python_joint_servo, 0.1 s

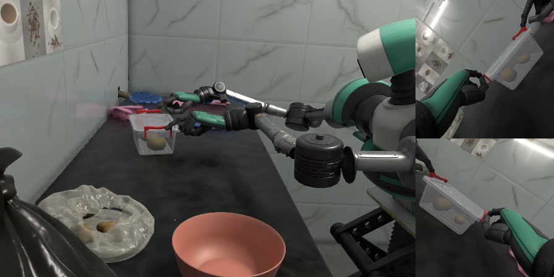R joints 51 63 -14 80 102 -41 -38, 693 -428 58, 56 24 -79, 74 29 61, 0, tips 33 78 94, 21 109 122, 5 40 64, -10 37 59, -22 38 55. L joints 102 -4 -88 80 10 -81 75, 648 -174 60, 63 8 -77, -77 21 -61, 0, tips 32 -78 94, 22 -108 122, 5 -41 64, -10 -38 59, -22 -38 54. Torso joints 119. Camera 693 871 412, -11 -95 -31, -99 9 6
right.servo_j([0.890, 1.098, -0.243, 1.395, 1.784, -0.707, -0.662])
right.gripper.move(0.000)
right.move_thumb(0.033, 0.078, 0.094)
right.move_index(0.021, 0.109, 0.122)
right.move_middle(0.005, 0.040, 0.064)
right.move_ring(-0.010, 0.037, 0.059)
right.move_little(-0.022, 0.038, 0.055)
left.servo_j([1.788, -0.074, -1.535, 1.394, 0.166, -1.412, 1.303])
left.gripper.move(0.000)
left.move_thumb(0.032, -0.078, 0.094)
left.move_index(0.022, -0.108, 0.122)
left.move_middle(0.005, -0.041, 0.064)
left.move_ring(-0.010, -0.038, 0.059)
left.move_little(-0.022, -0.038, 0.054)
torso.move(0.119)

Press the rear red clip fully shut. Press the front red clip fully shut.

right.servo_j([0.927, 1.068, -0.249, 1.350, 1.803, -0.765, -0.736])
right.move_index(0.044, 0.108, 0.121)
right.move_ring(-0.010, 0.038, 0.059)
left.servo_j([1.790, -0.052, -1.534, 1.422, 0.185, -1.383, 1.268])
left.move_index(0.044, -0.115, 0.117)
left.move_middle(0.005, -0.041, 0.063)
left.move_ring(-0.009, -0.038, 0.059)
